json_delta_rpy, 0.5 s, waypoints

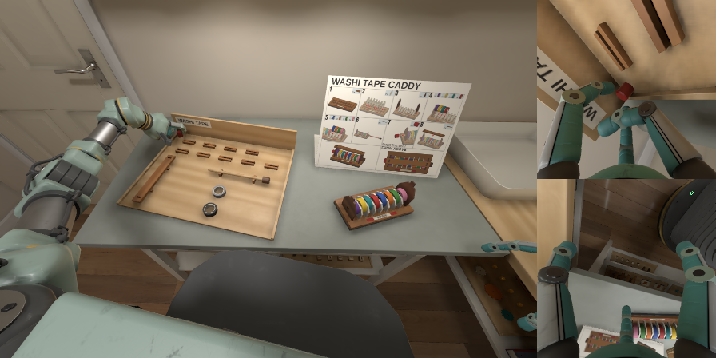R 303 -469 102, 0 0 -100, 0 100 0, 142, tips 0 -82 147, 71 41 147, -71 41 147. L 690 519 33, 63 -11 -77, -76 13 -64, 41, tips 0 -28 103, 25 -14 147, -25 -14 147. Base. Head 12 50. Camera 100 15 548, 63 13 -76, 20 -98 0

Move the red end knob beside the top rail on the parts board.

{"right": {"position": {"x": 0.5, "y": -0.5, "z": 0.2}}, "left": {"position": {"x": -0.5, "y": -0.5, "z": -9.6}, "thumb": {"thumb_x": 0.0, "thumb_y": 0.6, "thumb_z": -0.8}, "index": {"index_x": -0.2, "index_y": 0.3, "index_z": 0.0}, "middle": {"middle_x": -0.4, "middle_y": -0.1, "middle_z": 0.1}}, "base": {"forward": -0.6, "left": 0.5, "turn_left": 0.1}}
